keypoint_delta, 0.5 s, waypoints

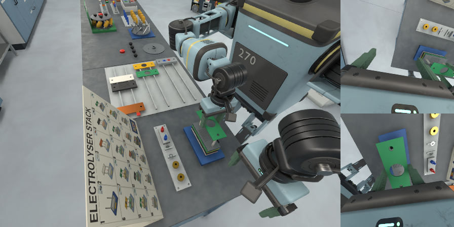R 179 469 359, 0 100 0, -94 0 -34, 55. L 211 393 112, 0 100 0, -36 0 93, 110. Base. Camera 619, 4 76 64, 100 -6 0

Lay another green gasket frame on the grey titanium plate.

R500515501496500498505500500 L500500500 B500500500
